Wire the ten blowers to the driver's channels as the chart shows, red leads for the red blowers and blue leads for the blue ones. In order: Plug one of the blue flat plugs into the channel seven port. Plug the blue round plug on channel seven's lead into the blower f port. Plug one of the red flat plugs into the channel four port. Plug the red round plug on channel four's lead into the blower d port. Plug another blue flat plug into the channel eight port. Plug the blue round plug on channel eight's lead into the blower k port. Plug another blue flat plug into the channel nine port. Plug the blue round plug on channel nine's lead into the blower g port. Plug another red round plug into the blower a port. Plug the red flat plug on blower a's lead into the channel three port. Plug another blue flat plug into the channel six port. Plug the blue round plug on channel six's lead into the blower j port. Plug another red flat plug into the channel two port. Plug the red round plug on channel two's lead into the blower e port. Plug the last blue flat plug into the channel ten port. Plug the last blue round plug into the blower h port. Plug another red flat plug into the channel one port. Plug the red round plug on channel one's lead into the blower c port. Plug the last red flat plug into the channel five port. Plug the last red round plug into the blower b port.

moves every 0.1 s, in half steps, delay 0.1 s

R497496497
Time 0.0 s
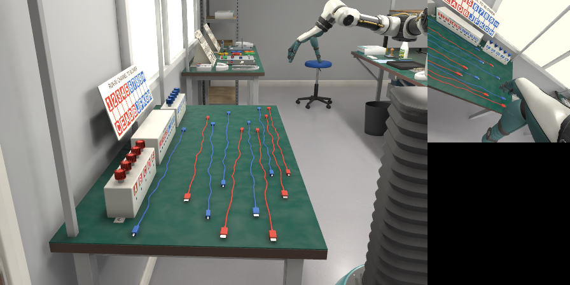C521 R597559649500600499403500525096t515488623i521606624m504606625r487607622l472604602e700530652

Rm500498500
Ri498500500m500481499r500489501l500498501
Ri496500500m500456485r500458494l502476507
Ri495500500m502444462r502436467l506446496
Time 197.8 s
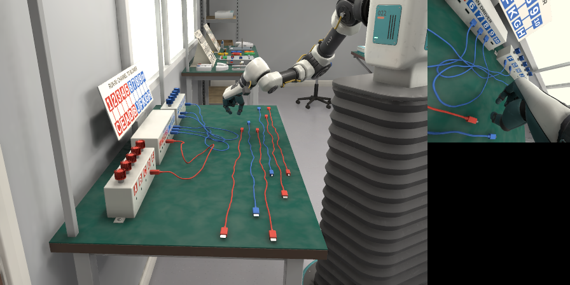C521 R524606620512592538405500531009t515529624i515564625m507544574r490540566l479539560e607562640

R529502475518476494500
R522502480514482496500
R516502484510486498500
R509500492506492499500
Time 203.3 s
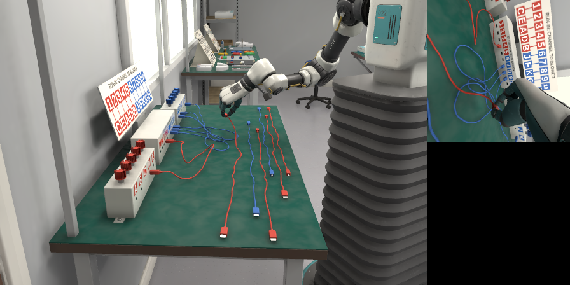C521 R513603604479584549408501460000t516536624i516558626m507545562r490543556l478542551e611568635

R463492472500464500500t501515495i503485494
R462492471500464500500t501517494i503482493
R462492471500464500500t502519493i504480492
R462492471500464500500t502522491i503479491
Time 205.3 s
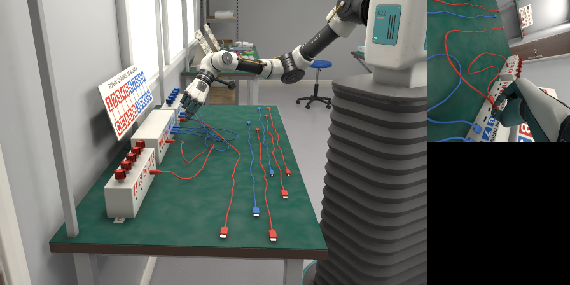C521 R478599579446584502498500400000t516537624i517558626m507545562r490543556l478542551e578563624

Ri501488496
hold
hold
B502504500
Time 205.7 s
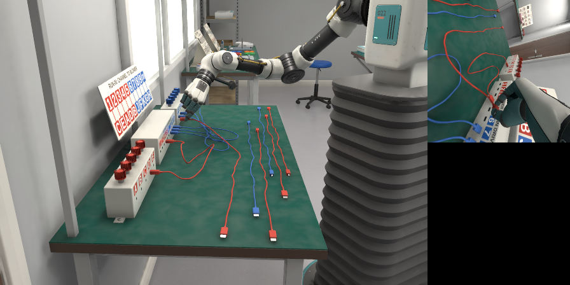C521 R478598579446584502497500400000t516537624i516559626m507545562r490543556l478542551e578563624

B506511500
B511518500
B516525500
B520532500
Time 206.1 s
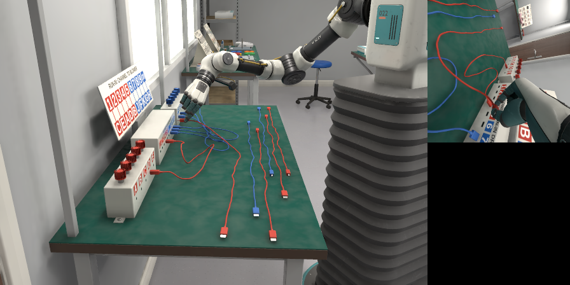C521 R478598573446584501497500400000t516537624i516559626m507545562r490543556l478542551e578563619

B524539500
B527545500
B530550500
B532553500
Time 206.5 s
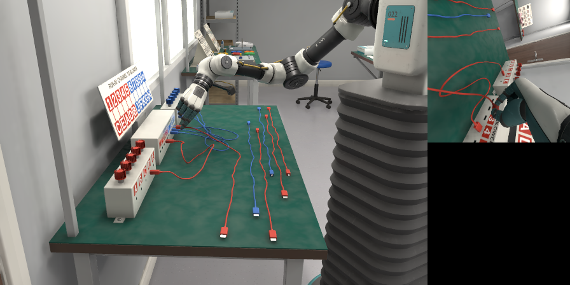C521 R476598552446584502497500400000t516537624i516559626m507545562r490543556l478542551e576564600

B534556499
Rt501511497 B536559499
B537560500
B537560500
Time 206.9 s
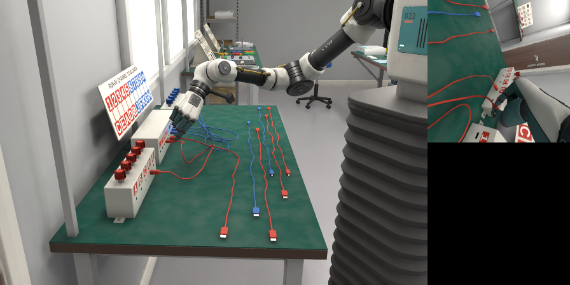C521 R473598524446584502497500400000t516536624i516558626m507545562r490543556l478542551e574563572

B537560500
B535558500
B534556500
B533554500
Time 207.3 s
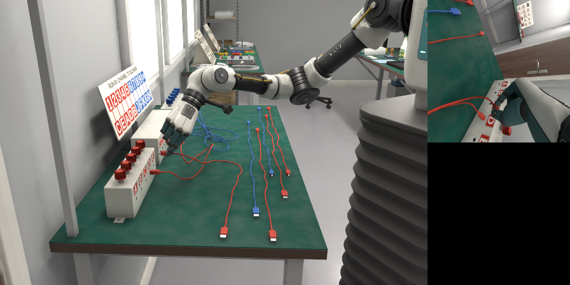C521 R470598494446584502497500400000t516536624i516558626m507545562r490543556l478542551e571563542

B530548500
B526543500
B522538500
B519531500
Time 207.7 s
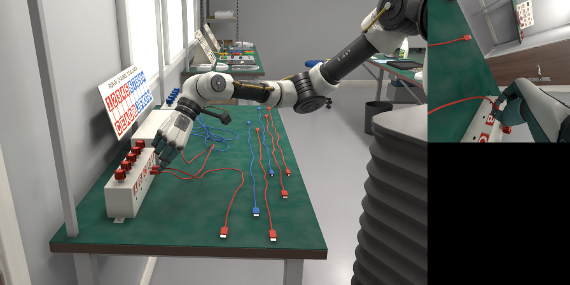C521 R468598470446584502497501400000t516536624i516558626m507545562r490543556l478542551e569563517

B515524500
B511518500
Rt500511496 B506511500
hold
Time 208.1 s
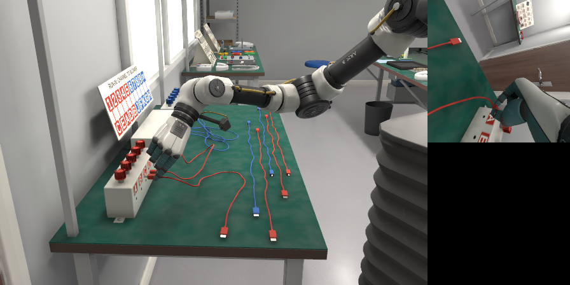C521 R467599459446584502497500400000t516536624i516558626m507545562r490543556l478542551e568563505

hold
hold
hold
hold
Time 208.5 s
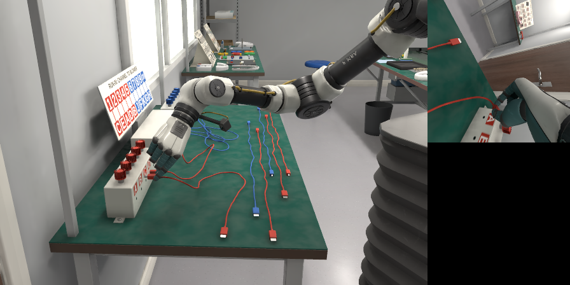C521 R467599459446584502497500400000t515536624i516558626m507545562r490543556l478542551e568563503

R505510497
R509526502500498497500
R506542505
R496548505
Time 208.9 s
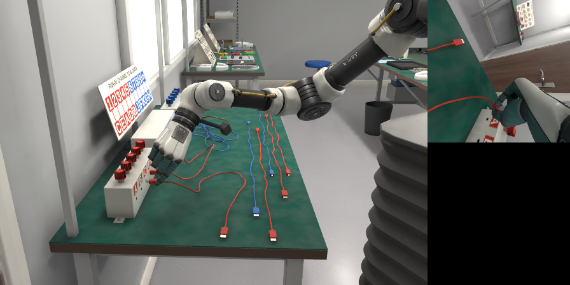C521 R468602459447585501498500400000t515537624i516558626m507545562r490543556l478542551e568564503

R486548504501500498500
R480538502
R483526499t501513496i502487495
R491514498t501511497i502488496
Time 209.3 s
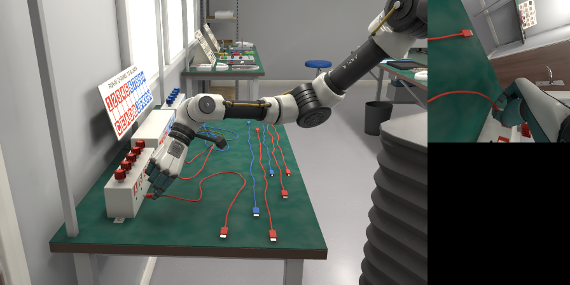C521 R465613460448585501498500400000t515537624i516558626m507545562r490543556l478542551e567567497

R498504499
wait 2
R501496498
hold
R500496500499502502500
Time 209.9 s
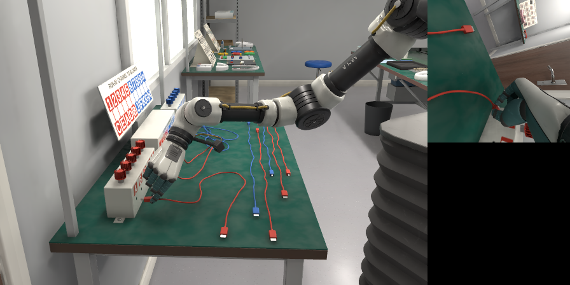C521 R464614460448585501498501400000t515536624i516558626m507545562r490543556l478542551e565568494

R500496503499504504500
R499496504499504504500
R495496503
R492496501
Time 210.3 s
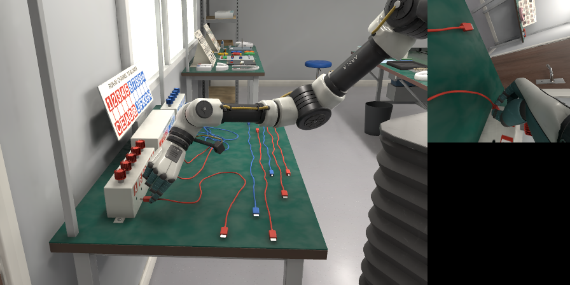C521 R463614460446584502496500400000t515536624i516558626m507545562r490543556l478542551e566568495

R490496499
R490496499
R490494499500498500500
hold
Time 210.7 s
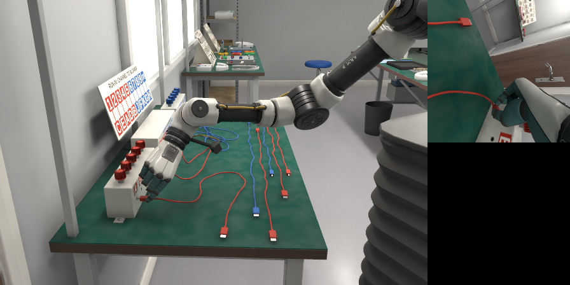C521 R461614461446584502496500400000t515536624i516558626m507545562r490543556l478542551e564567493

R497496500t501514495i502486495
Rt502516494i503484494
Rt502519493i503482493
Rt502520492i504479492
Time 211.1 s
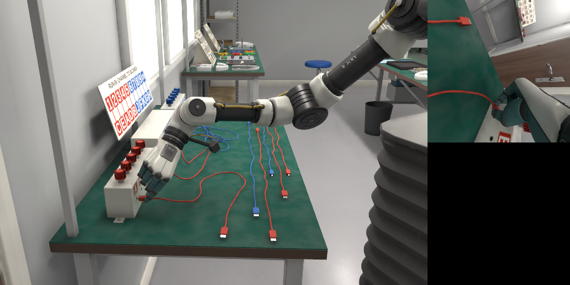C521 R460614461446584501497499400000t516537624i516558626m507545562r490543556l478542551e563567493

R497496500t503528487i505471486m500500501
R494496501t503529486i504470485
R494496498500498500500t502526488i501472486
R490496499502496501500t503528487i504470485
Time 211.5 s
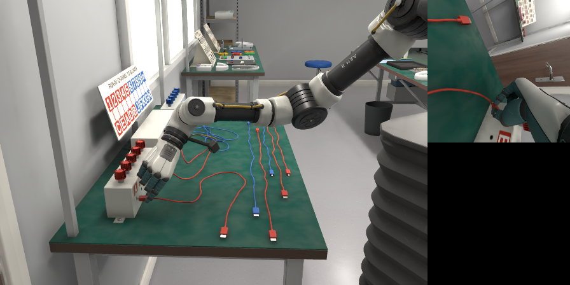C521 R460614461446584501497499400000t516538624i518558626m507545563r490543556l478542551e563567492

R487496503502494501500
R483496504500494503500
hold
R487498503502502501500
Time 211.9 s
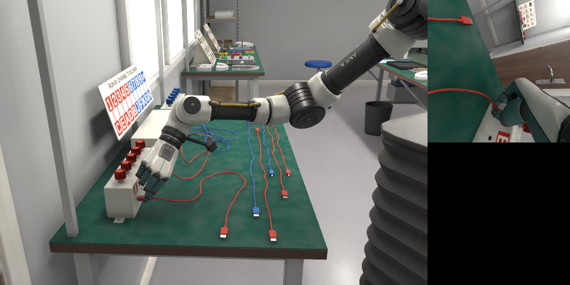C521 R459614461446584499501499400000t517538624i516558626m507545563r490543556l478542551e560565491

R492496501
hold
hold
R497496500t501525489i505473487
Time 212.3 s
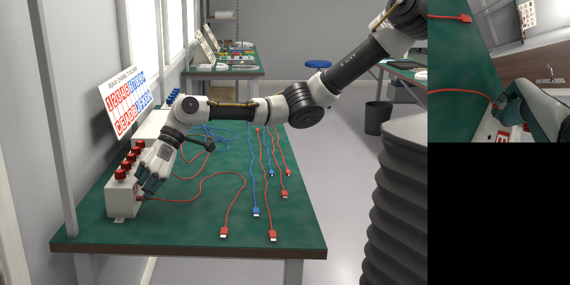C521 R458614461446584499500500400000t517538624i516558626m507545563r490543556l478542551e560565490

R504496498500500500500t500517493i503481492
Rt500506498i501493498
R503496500t501499500i500501500
Rt501497500i500503500
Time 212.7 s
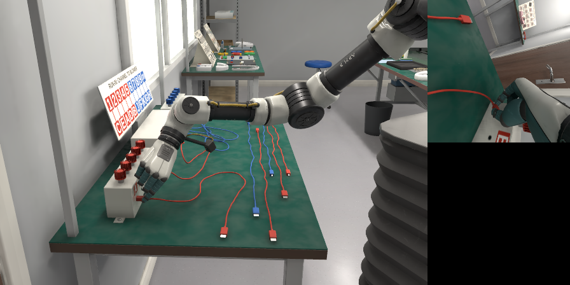C521 R458614461447585499501499400000t516537624i516559626m507545563r490543556l478542551e560566491

Rt501496500i500505500
Rt500494500i500504499m500498503r500498504l500499504
Rt499496500m500499503r500499504l500499503
Ri499500499m500499508r500498507l501498506
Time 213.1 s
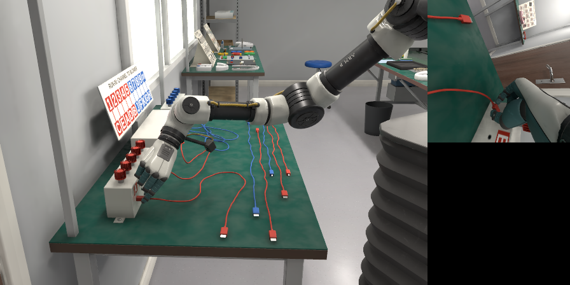C521 R458614461446584499500500400007t517532624i516564626m507544565r490542558l478541553e561566491

Rt499500500l500499503
Rt499500500i500499500m499500504r500500504l500500503
Rm499500502r500500502l500500502
Rm500500502r500500502
Rm500500502
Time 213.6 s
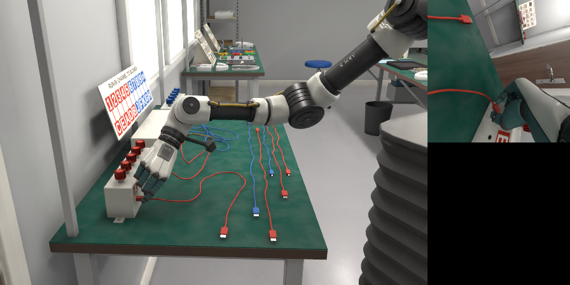C521 R458614461447585499500500400007t515531624i516564625m506543572r490541564l478540558e561566491

Rm500500502r500500502l501500501
hold
R503496500
R504494501
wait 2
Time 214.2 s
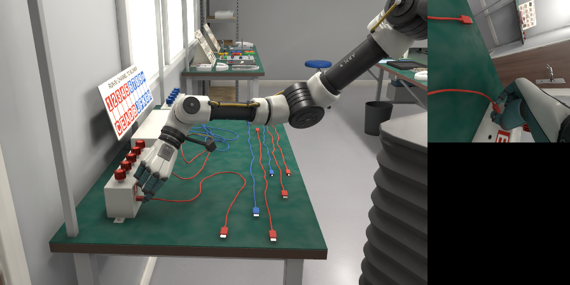C521 R459614461447585499500500400007t515531624i516564625m506543574r490541566l479540559e561566491

hold
R506486499
R510474498
R522462492501500498500
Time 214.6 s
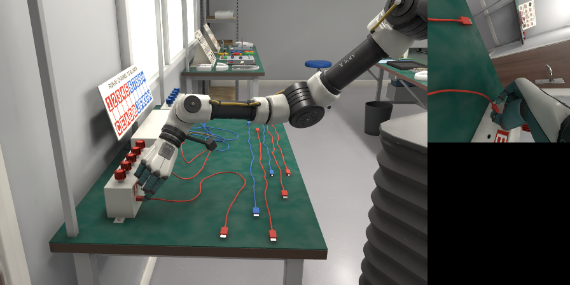C521 R459613461447585499500500400007t515531624i516564625m506543574r490541566l479540559e561565492

R536456485499502494500t500497500i500502500
R556460474499504489500
R573468462500504484500
R584478453500506482500i499501500
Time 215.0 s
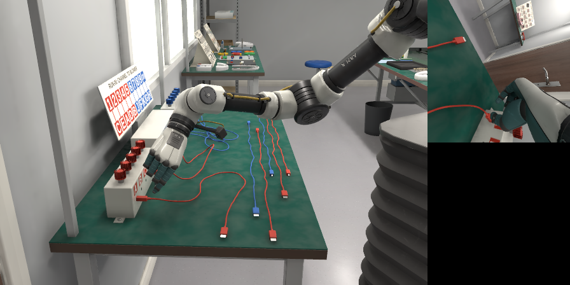C521 R468605457452588500498500400010t515528624i516565625m506543574r490541566l479540559e566565498

R586486450498506480500
R588494448498506480500
R588498448500506479500
R586498447498508477500
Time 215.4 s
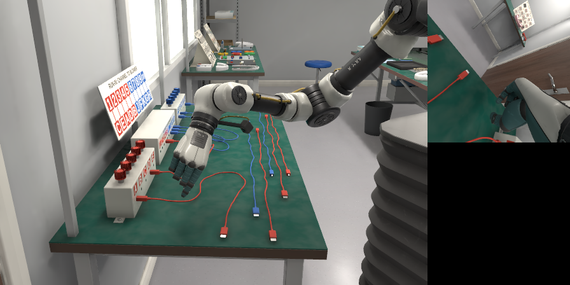C521 R487603447464593502494500400011t515528624i515565625m506543574r490541566l479540559e574568502

R585500448498508477500
R577500455498506480500
R567500460498504483500
R554500467499504486500
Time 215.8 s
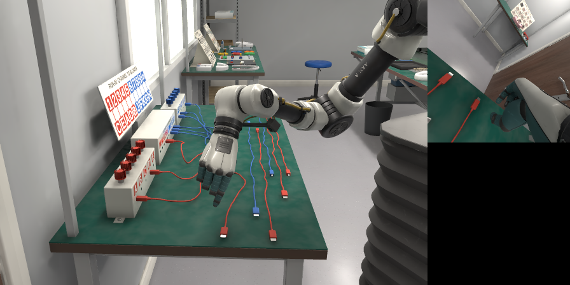C521 R505604437479598502489500401011t515528624i515565625m506543574r490541566l479540559e581575498

R539500475499502489500
R520498485
hold
R501498498
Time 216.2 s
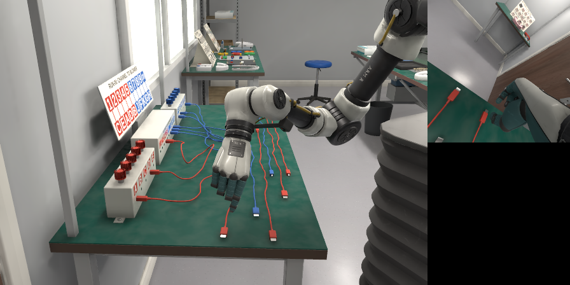C521 R512604433485599502487500401011t515528624i515565625m506543574r490541566l479540559e585578493

R501498498
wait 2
R500498497
hold
R500498497
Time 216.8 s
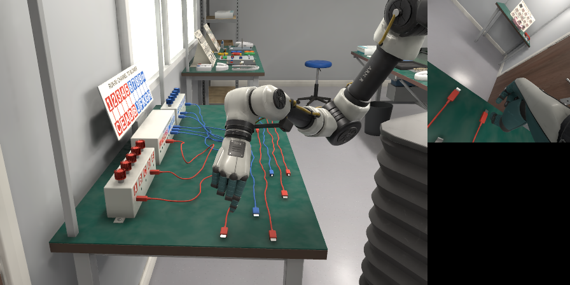C521 R512604433485599502488500401011t515528624i515565625m506543574r490541566l479540559e585579493

hold
hold
R500498500500508497500
R500498503499514494500
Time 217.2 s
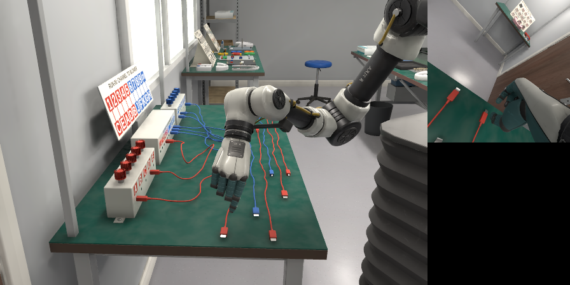C521 R511604433485599502488500401011t515528624i515565625m506543574r490541566l479540559e585579493

R499498507498520490500
R498498509496526489500
R497500510497530487500
R498500512496532486500
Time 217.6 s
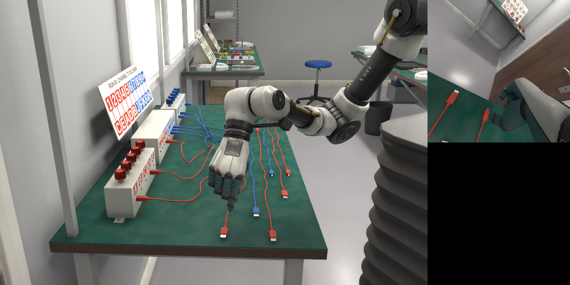C521 R511605434492600501473499404011t515528624i515565625m506543574r490541566l479540559e586578495

R497500513493534486500
R497500513493534486500
R497500513493534486500
R497500513492534488500
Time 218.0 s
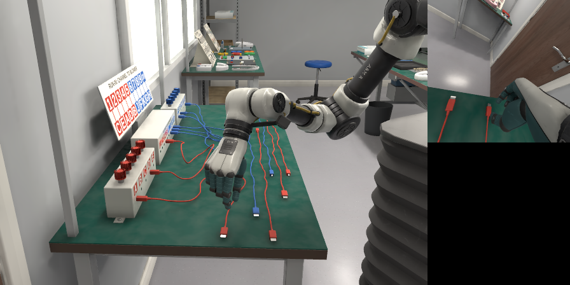C521 R511605437502600498451499413011t515528624i515565625m506543574r490541566l479540559e587576499

R497500513491534489500
R498500514491534489500
R498500514491534489500
R498500514489534491500
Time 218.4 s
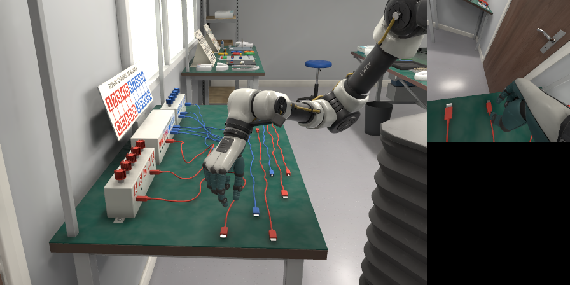C521 R510606440510599490430499428011t515528624i515565625m506543574r490541566l479540559e588573505

R498500514489534491500
R500500513486534491500
R500500513486534491500
R498502514488532493500
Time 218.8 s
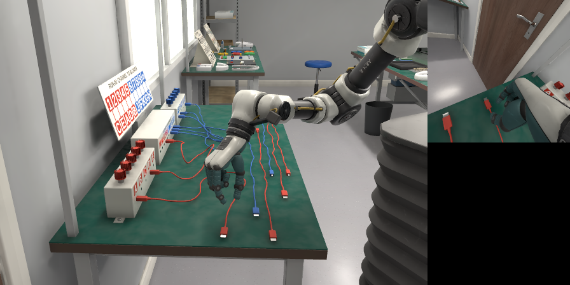C521 R510606443513597478414500448011t515528624i515565625m506543574r490541566l479540559e591569511

R498502514487532494500
R498502514485534496500
R501500514485534496500
R501500514487534497500
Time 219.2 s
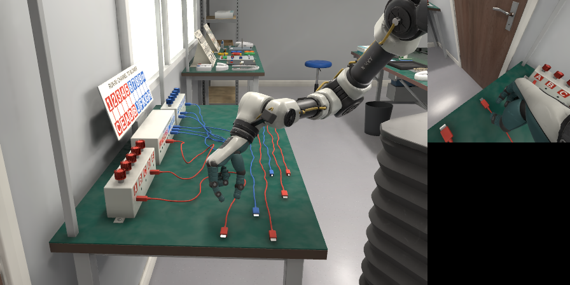C521 R509607446510593465404500471011t515528624i515565625m506543574r490541566l479540559e595565516

R500500513486534498500
R501502511484534500500
R501502511486532498500
R501502511487528500500
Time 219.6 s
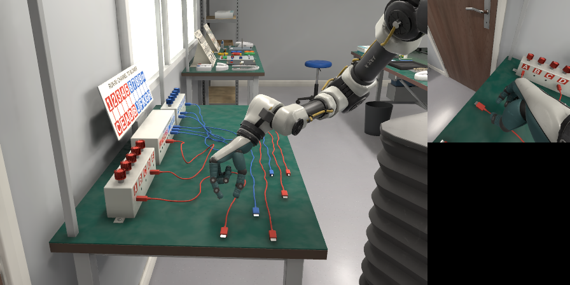C521 R509607449502589454400500496011t515528624i515565625m506543574r490541566l479540559e600564519

R501500508492522501500
R502500504494516501500
R500498500
hold
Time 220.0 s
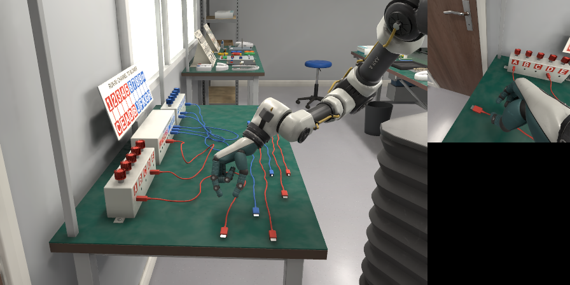C521 R509607451493585448401500513011t515528624i515565625m506543574r490541566l479540559e604565519

R498498499500500500500
hold
hold
hold
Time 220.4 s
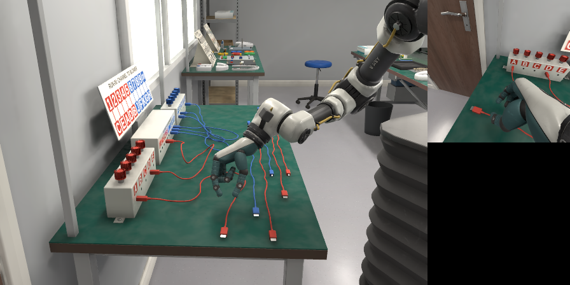C521 R509607452493585447401500513011t515528624i515565625m506543574r490541566l479540559e604564519

hold
hold
R498500496
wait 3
R497504485
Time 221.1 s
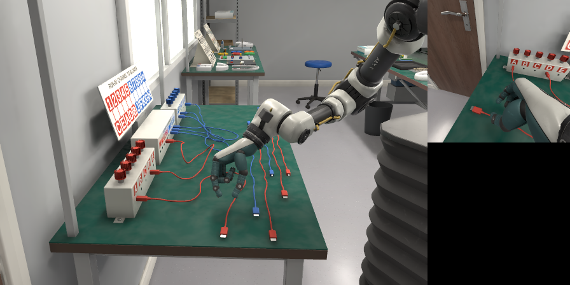C521 R509608451493585447401500514011t515528624i515565625m506543574r490541566l479540559e604565518

R496510468
R493518452
R491526448
R491534451
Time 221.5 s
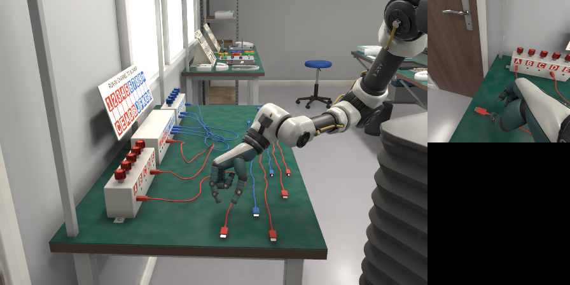C521 R508610446493585447401500513011t515528624i515565625m506543574r490541566l479540559e607574507

R494540461
R498542477
R499536492
R500526497
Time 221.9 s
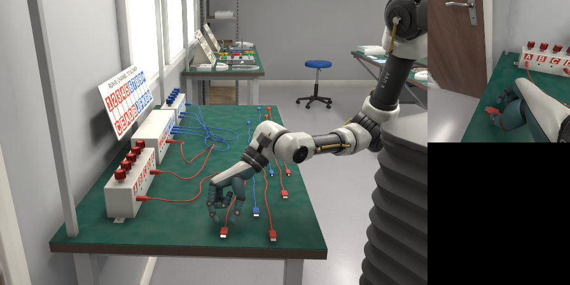C521 R506619438493585447401500513011t515528624i515565625m506543574r490541566l479540559e609584491

R501516498
hold
hold
hold
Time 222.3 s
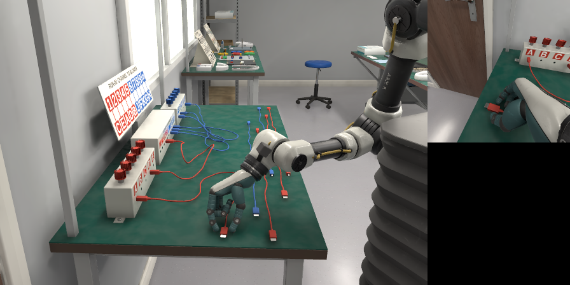C521 R506623438493585447401500513011t515528624i515565625m506543574r490541566l479540559e610584489

hold
Rt500504500i501496500
Ri500496500
Ri500495500
Rt499504500i500495500
Ri500495500
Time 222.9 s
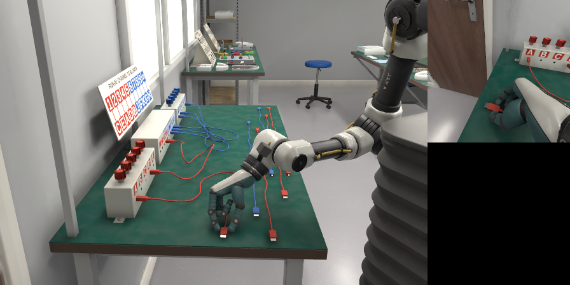C521 R507623438493585447401500513006t516531624i515562625m506543574r490541566l479540559e610584489

Rt499500500i500499500
Rt500505498i501494498r500500499
Rt501510497i502489496m500500497r500500497l500500497
Rt501514496i502486495
